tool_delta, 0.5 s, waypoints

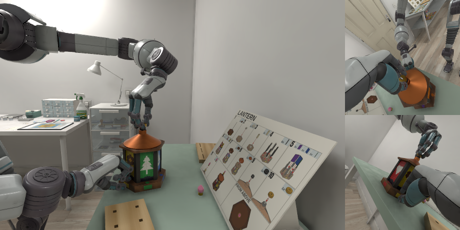R -156 340 579, 44 74 51, 48 -67 57, 0, tips 21 44 153, 24 72 155, 9 54 93. L -103 150 651, 1 100 0, 46 0 89, 19, tips 21 -38 153, 34 -77 155, 9 -77 154. Base. Camera 371, 0 18 98, 100 -2 0

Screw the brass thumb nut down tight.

R499498503501501499500t500500500i500495499m500500500 L498501500500500617485t502485496i498510497m500507497 B500500500
